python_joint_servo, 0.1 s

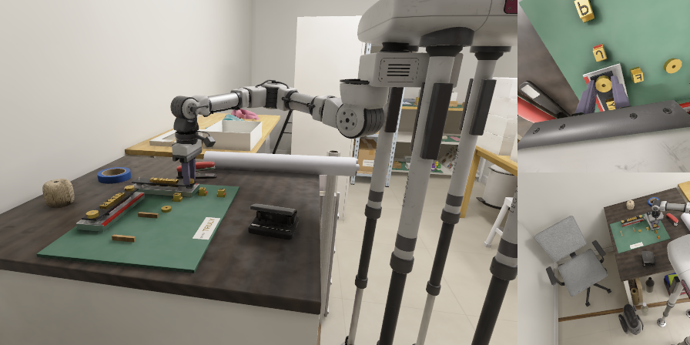R joints 47 96 -92 102 -85 87 -119, 751 28 59, 1 -1 -100, 13 99 -1, 27. Torso joints 615. Base. Camera 436 917 404, 10 -94 -33, -99 -11 1
arm.servo_j([0.827, 1.679, -1.603, 1.772, -1.484, 1.520, -2.073])
arm.gripper.move(0.027)
torso.move(0.615)
base.move(0.000, 0.000, 0.000)

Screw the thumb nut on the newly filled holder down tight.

arm.servo_j([0.829, 1.694, -1.615, 1.773, -1.471, 1.503, -1.596])
arm.gripper.move(0.023)
